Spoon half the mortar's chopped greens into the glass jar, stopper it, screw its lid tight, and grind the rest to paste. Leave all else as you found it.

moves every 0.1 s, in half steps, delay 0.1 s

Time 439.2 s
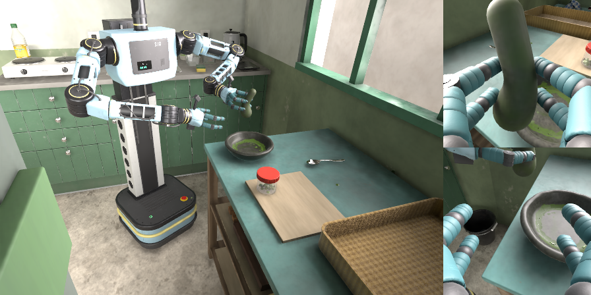C530 R494618514571532562566500425087t519448632i519552631m481553631r481448631e381584465 L530609540581519444443499418025t519520630i519480630m481473630r481526630e510574639

Li499544470m499547472r499454470 B505452570
B505450573
B505448575
B506447577
B506445579
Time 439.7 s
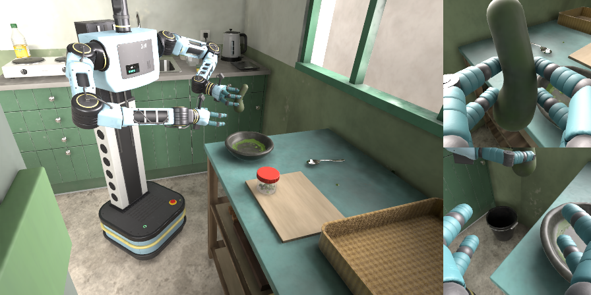C530 R494618520551532580584500446087t519448632i519552631m481553631r481448631e400584442 L521609556593519468468499405025t519520630i519480630m481473630r481526630e474574645

B506444581
B506443582
B507442583
B507442584
B507442585
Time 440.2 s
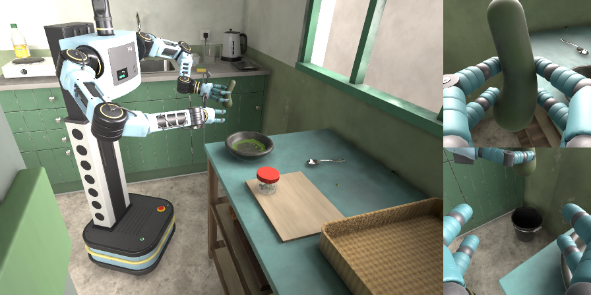C530 R492617527524532592597500475087t519448632i519552631m481553631r481448631e427584423 L507609569598519499499499400025t519520630i519480630m481473630r481526630e434574639

B506441585
B506441585
B507442584
B507442584
B506442583
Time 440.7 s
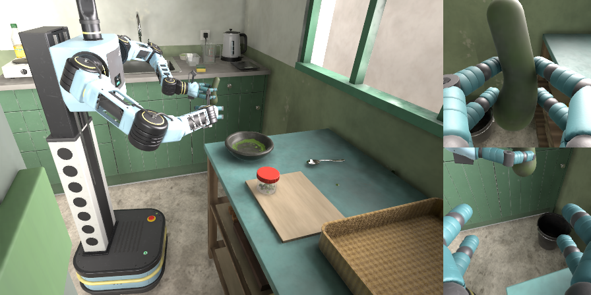C530 R487617533493532594600500507087t519448632i519552631m481553631r481448631e460584414 L488609578593519531531499405025t519520630i519480630m481473630r481526630e396574621

B506443582
B506445580
B506446579
Li499544470m499547472r499454470 B506447577
Li499544470m499547472r499454470 B506449574
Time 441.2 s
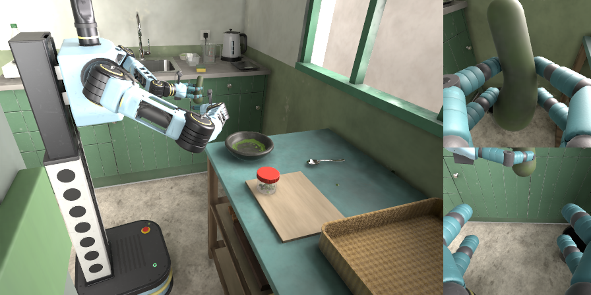C530 R482617537464532588593500538087t519448632i519552631m481553631r481448631e492584416 L469609580579519558559499419025t519520630i519480630m481473630r481526630e368574593

Li499544470m499547472r499454470 B505450571
Li499544470m499547472r499454470 B504452569
Li499544470m499547472r499454470 B504455566
Li499544470m499547472r499454470 B504457562
Li499544470m499547472r499454470 B504459559
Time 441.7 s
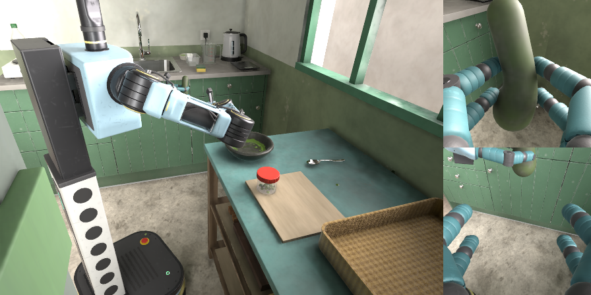C530 R476617539443532575579500561087t519448632i519552631m481553631r481448631e517584424 L452609577561519577578499438025t519520630i519480630m481473630r481526630e352574564

Li499544470m499547472r499454470 B504462556
Li499544470m499547472r499454470 B503464552
Li499544470m499547472r499454470 B502467547
Li499544470m499547472r499454470 B502470543
Li499544470m499547472r499454470 B502473538
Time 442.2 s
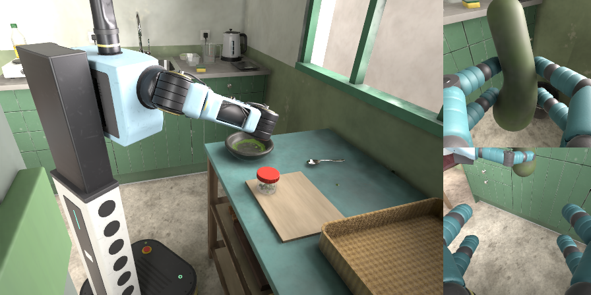C530 R472618540429532562566500575087t519448632i519552631m481553631r481448631e534584435 L441609572544519588589499455025t519520630i519480630m481473630r481526630e346574540

Li499544470m499547472r499454470 B502476534
Li499544470m499547472r499454470 B501480529
Li499544470m499547472r499454470 B501483525
Li499544470m499547472r499454470 B501486520
Li499544470m499547472r499454470 B501490515
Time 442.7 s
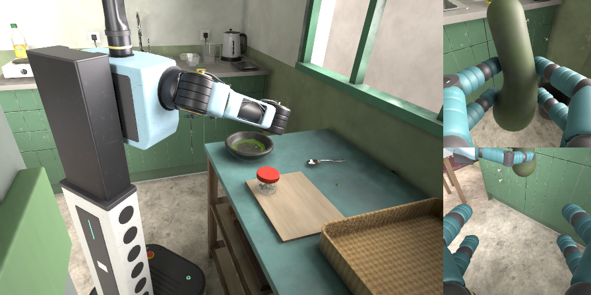C530 R469618540422532553556500583087t519448632i519552631m481553631r481448631e543584442 L434609568534519592594499466025t519520630i519480630m481473630r481526630e344574526

Li499544470m499547472r499454470 B500494510
Li499544470m499547472r499454470 B500497505
Li499544470m499547472r499454470
Li499544470m499547472r499454470
Li499544470m499547472r499454470
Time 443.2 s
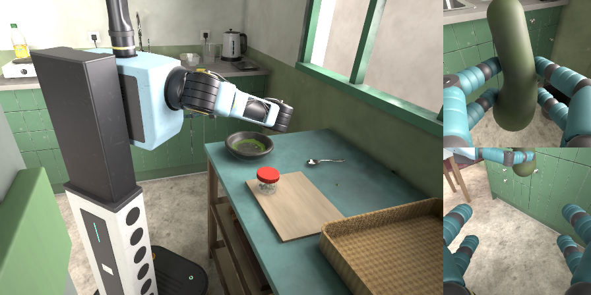C530 R468618540420532551554500584087t519448632i519552631m481553631r481448631e544584444 L433609568532519593595499468025t519520630i519480630m481473630r481526630e344574524

Li499544470m499547472r499454470
Li499544470m499547472r499454470
Li499544470m499547472r499454470
Li499544470m499547472r499454470
Li499544470m499547472r499454470
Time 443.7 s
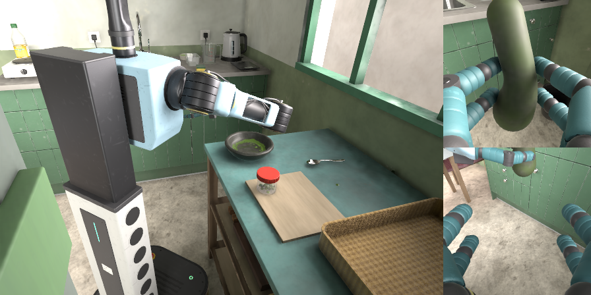C530 R468618540420532552554500584087t519448632i519552631m481553631r481448631e544584444 L433609568532519593595499468025t519520630i519480630m481473630r481526630e344574524

Li499544470m499547473r499454470
Li499544470m499547473r499454470
Li499544470m499547472r499454470
Li499544470m499547472r499454470
Li499544470m499547473r499454470
